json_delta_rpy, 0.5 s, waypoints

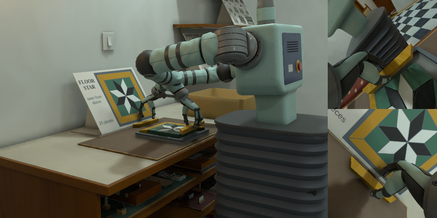R 633 -121 51, -1 -1 -100, 100 -1 -1, 52, tips 12 7 105, 20 71 106, 6 71 105. L 328 -2 68, -1 0 -100, 100 5 0, 20, tips 13 -23 104, 20 -56 105, 5 -56 105. Base. Camera -441 1390 423, 54 -83 -18, -84 -54 0

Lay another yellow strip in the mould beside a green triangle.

{"right": {"position": {"x": -0.1, "y": 0.2, "z": -0.1}, "rotation": {"roll": -0.1, "pitch": 0.3, "yaw": 0.3}, "thumb": {"thumb_x": 0.0, "thumb_y": -0.4, "thumb_z": 0.0}, "index": {"index_x": 0.0, "index_y": 0.2, "index_z": 0.0}, "middle": {"middle_x": 0.0, "middle_y": 0.2, "middle_z": 0.0}}, "left": {"position": {"x": -4.9, "y": -2.4, "z": 0.1}, "rotation": {"roll": -0.1, "pitch": 0.0, "yaw": -3.1}, "grip": 0.07, "thumb": {"thumb_x": 2.1, "thumb_y": -16.1, "thumb_z": -5.0}, "index": {"index_x": -1.4, "index_y": 8.5, "index_z": -2.0}, "middle": {"middle_x": 0.3, "middle_y": 6.4, "middle_z": -2.2}}, "base": {"forward": 0.1, "left": -0.6, "turn_left": 0.0}}
